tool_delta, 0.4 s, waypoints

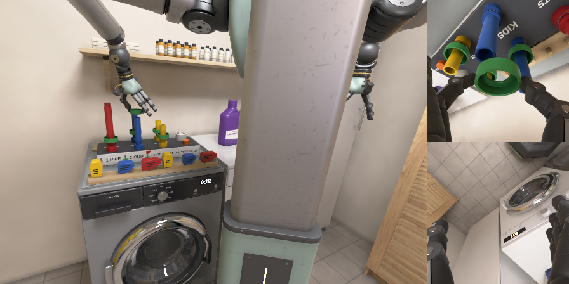R 571 106 822, 1 100 0, -99 1 14, 126, tips 0 -75 145, 23 74 147, 0 74 147, -23 74 147. L -346 160 931, 11 94 32, -95 1 32, 51, tips 0 36 145, 23 -86 142, 0 -33 146, -23 -86 142. Base. Camera 409, 2 30 95, 100 -6 0

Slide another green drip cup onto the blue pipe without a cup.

R500499500500500500500 L520480498500501500486t500487498i500500500m500520496r500500500 B500500500
